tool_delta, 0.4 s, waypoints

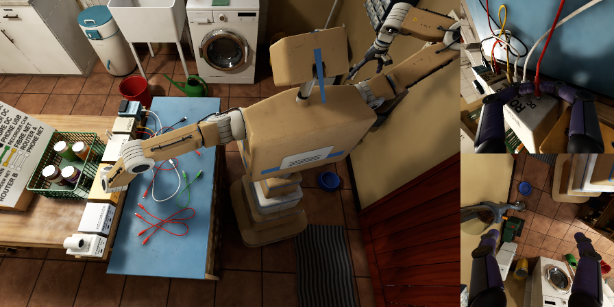R 593 811 850, 0 100 0, -97 0 -24, 126, tips 0 -74 146, 0 74 147. L -509 1031 533, -1 73 69, -6 68 -73, 6, tips 0 12 130, 0 -11 130. Base. Camera 1077, -3 88 48, 100 3 0

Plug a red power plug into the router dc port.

R500499500 L495500499500500500494t500492495i500514490 B500500500
